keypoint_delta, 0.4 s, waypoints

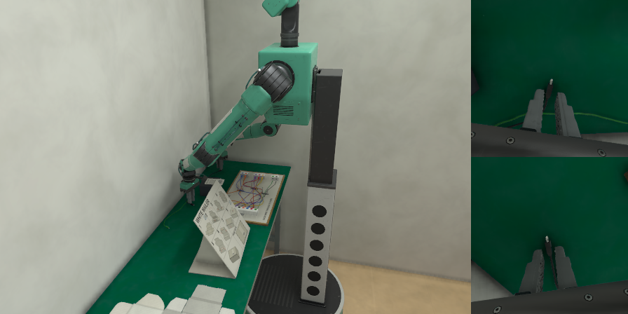R -128 970 2025, 0 100 1, 71 1 -71, 16. L -266 968 1617, 0 100 0, -50 0 -87, 16. Base. Camera 990, -1 41 91, 100 3 0

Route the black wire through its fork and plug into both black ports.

R500522501499501500499501500 L501522500499500500501499499
